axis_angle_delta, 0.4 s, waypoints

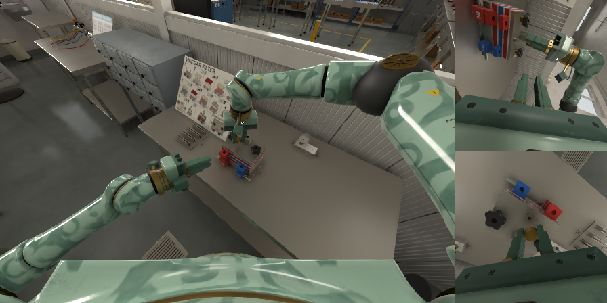R 512 -42 158, 0 0 -100, -9 100 0, 23. L 374 64 212, 56 -81 -18, 18 -9 98, 13. Base. Head 0 52. Camera 118 0 592, 61 0 -79, 0 -100 0

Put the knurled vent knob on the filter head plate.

right position: -1.2 -0.1 -0.6; rotation: 0.20 0.05 -0.98 0.1; gripper: 0.0
left position: 0.0 0.0 0.0
base: 0.0 0.0 0.0
